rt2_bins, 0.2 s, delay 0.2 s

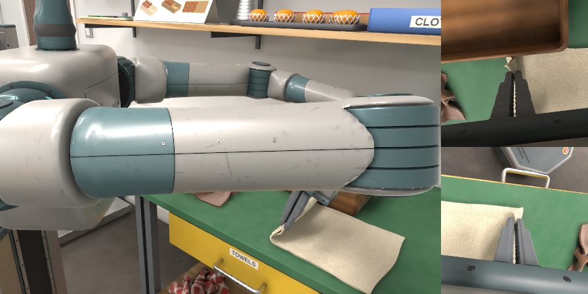R 508 97 67, -24 20 -95, -71 63 31, 5. L 644 249 76, -24 20 -95, 71 -63 -31, 4. Base. Camera 324 -604 529, 2 93 -36, 100 -1 3

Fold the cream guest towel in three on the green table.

0 133 123 124 129 132 128 247 134 123 125 131 130 128 247 128 128 128
